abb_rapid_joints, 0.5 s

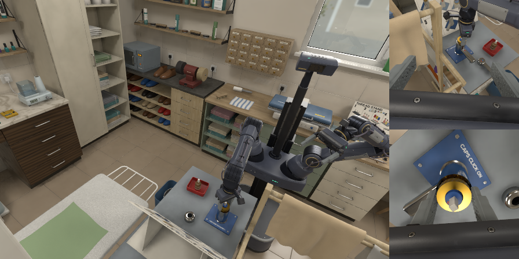R joints -24 57 -29 50 5 79 127, 628 -122 116, 1 0 -100, 86 -51 0, 48. L joints -89 -31 -37 103 -40 60 -172, 392 140 428, 65 -54 -53, -64 -77 0, 110. Torso joints 477. Base. Camera 1275 -1 993, -73 -37 -58, -51 86 9
T_ROB_R: MoveAbsJ [-24.2,57.3,-29.3,49.9,4.5,78.5,126.6], vmax, fine, tool0;
T_ROB_R: g_MoveTo 48.3;
T_ROB_L: MoveAbsJ [-89.3,-30.9,-36.8,102.6,-39.8,60.2,-172.0], vmax, fine, tool0;
T_ROB_L: g_MoveTo 110.0;
Set_torso [477.2];
Set_base [0.0,0.0,0.0];

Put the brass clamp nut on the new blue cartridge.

T_ROB_R: MoveAbsJ [-26.1,58.7,-35.5,49.6,10.3,79.3,157.8], vmax, fine, tool0;
T_ROB_R: g_MoveTo 61.3;
T_ROB_L: MoveAbsJ [-89.3,-30.9,-36.9,102.5,-39.8,60.2,-172.0], vmax, fine, tool0;
